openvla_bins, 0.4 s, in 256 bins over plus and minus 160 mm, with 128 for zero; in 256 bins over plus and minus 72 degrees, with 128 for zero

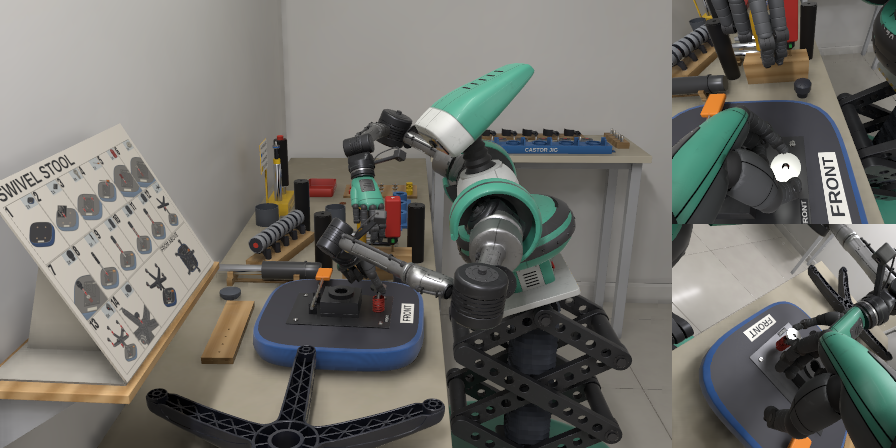R 93 23 1734, 3 94 34, 16 33 -93, 41, tips 15 19 125, 24 74 125, 6 75 126, -10 40 66, -22 39 60. L 97 137 1610, 54 77 35, 17 30 -94, 17, tips 14 -25 124, 15 -68 125, 7 -45 63, -10 -43 56, -22 -42 51. Base. Camera 777, -2 -95 -32

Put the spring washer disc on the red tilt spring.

128 128 128 128 128 128 107 128 128 128 128 128 128 128 128 128 128 128 128 128 128 128 128 131 129 128 128 128 4 128 128 128 128 128 128 128 128 128 128 128 128 128 128 128 128 128 128
